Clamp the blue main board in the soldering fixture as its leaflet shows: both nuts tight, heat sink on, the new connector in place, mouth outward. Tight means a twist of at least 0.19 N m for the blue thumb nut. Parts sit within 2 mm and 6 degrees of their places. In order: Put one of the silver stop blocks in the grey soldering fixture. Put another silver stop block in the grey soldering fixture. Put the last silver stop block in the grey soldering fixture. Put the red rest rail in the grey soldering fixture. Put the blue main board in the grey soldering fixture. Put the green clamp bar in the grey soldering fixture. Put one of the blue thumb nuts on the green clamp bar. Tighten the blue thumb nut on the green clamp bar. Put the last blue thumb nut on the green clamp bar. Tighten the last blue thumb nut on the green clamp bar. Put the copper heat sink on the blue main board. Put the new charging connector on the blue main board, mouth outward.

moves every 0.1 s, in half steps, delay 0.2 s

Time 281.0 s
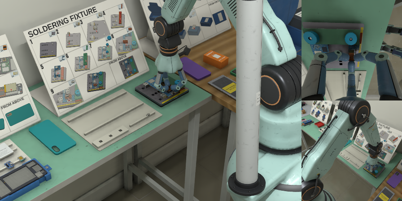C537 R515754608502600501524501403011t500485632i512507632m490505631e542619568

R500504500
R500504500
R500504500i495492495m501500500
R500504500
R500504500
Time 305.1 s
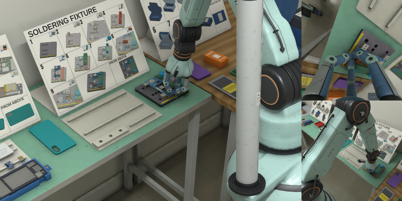C537 R520754606489599510434485574000t500493645i508503647m492503647e547614566

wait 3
Rm513495493
Rt500503498i491497495m509497495
Rt500498500i498501498m502501498
Rt500495501i502503500m498503500
Ri502503500
Rm498503500
Ri502502500m498502500
Ri501501500m499501500
hold
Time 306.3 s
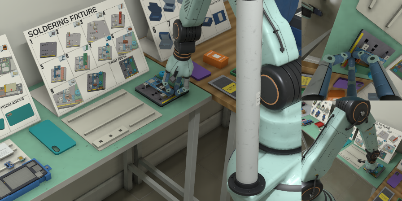C537 R520754606489599510434485574006t500489646i510506647m490506646e547615566

hold
hold
R500498500
R500496500
R500494500
R500494498500498498500
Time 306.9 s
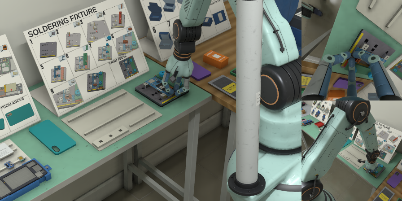C537 R520753606489599510434485574007t500489646i511506647m490506646e547614566

R503496486500486498500
R504500474500474496500
R506504472500472496500i500499500
R505508478500478498500
R503514488500488498500
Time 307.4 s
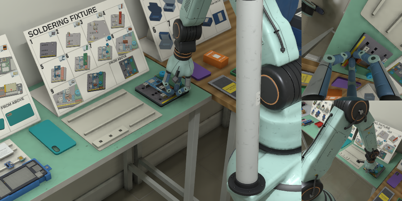C537 R521753602490599508425487565008t500489646i511506647m490506646e547613564

R502520496
R500514500
hold
hold
R500484500500506502500t500499500i500501500
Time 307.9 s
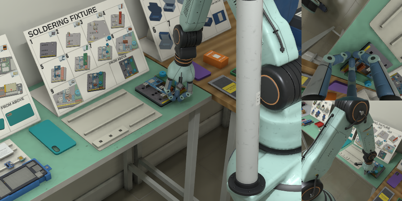C537 R522756600491599507420488559007t500489646i511506647m490506646e546615565

R500470502500514502500t500495500i503502500m496502500
R499466510500520502500
R493468520498522502500t500495500i505503500m495502500
R492480529498520502500i503502500
R492494531500516502500
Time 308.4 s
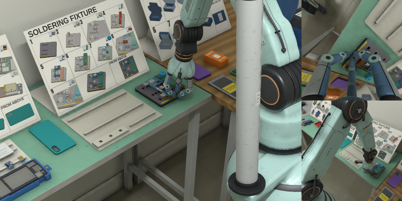C537 R521750601490599509427487567014t500484646i513507647m487508646e549611562

R493500520
hold
hold
hold
R502490500504500502500t500499500i501501500m499501500
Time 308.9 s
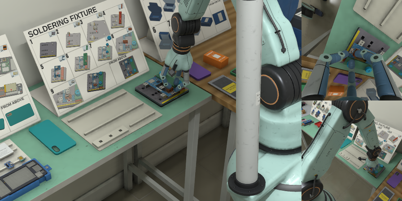C537 R520748606490599509434486574019t500482646i515509647m484509646e549611563

R502478502508500504500t500497500i503501500m498502500
R504470502512502505500
R506466502516502505500t500496500i504502500m496502500
R508462504522500507500t500497500i503502500
R510462503527500510500t500495500i505503500m495503500
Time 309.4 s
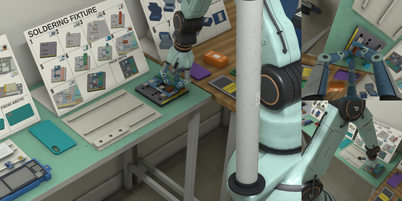C537 R520743607487598517435479573024t500480646i518510647m483510646e552607558

R512462501531502512500t500496500
R516462499531502510500t500494500i505503500m495503500
R518464497529502510500t500496500
R518466495529500510500t500496500i504502500m496502500
R514472495525500509500
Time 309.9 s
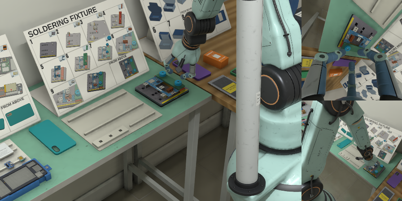C537 R524732608478588541439454565038t500473646i523513647m477514646e558599547

R512478495518502507500
R506488498
hold
R500500500
hold
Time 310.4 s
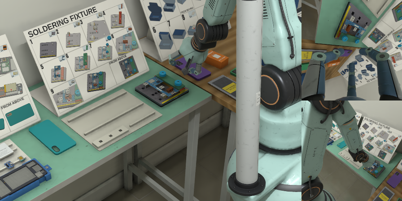C537 R526726607473579555443441557044t500470646i527515647m474515646e561597543

hold
hold
hold
hold
hold
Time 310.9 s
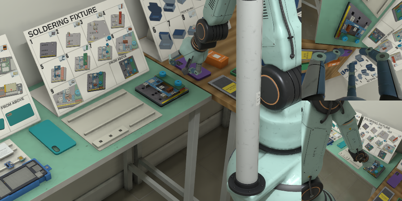C537 R526726607473579555443441557044t500470646i527515647m474515646e561597543

hold
hold
hold
hold
hold
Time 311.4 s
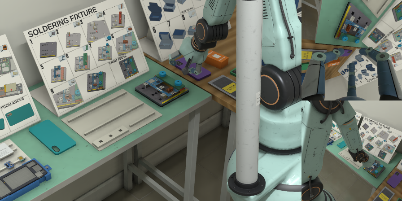C537 R526726607473579555443441557044t500470647i527515647m474515646e561597543

done
